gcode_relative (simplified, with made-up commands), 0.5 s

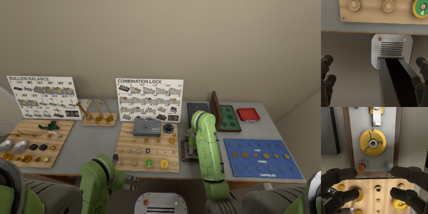R 384 -158 93, 0 1 -100, -100 1 0, 46, tips 18 -32 130, 18 31 131, -18 31 131, -18 -32 131. L 188 187 121, 0 0 -100, 0 -100 0, 126, tips 18 74 147, 18 -74 147, -18 -74 147, -18 74 147. Base. Camera 105 2 797, 61 1 -79, 2 -100 0

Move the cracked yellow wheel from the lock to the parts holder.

T1 G91 G1 X1.0 Y-44.1 Z2.7 A0.0 B0.0 C0.0 S46.2
T2 G91 G1 X-0.1 Y-0.4 Z0.1
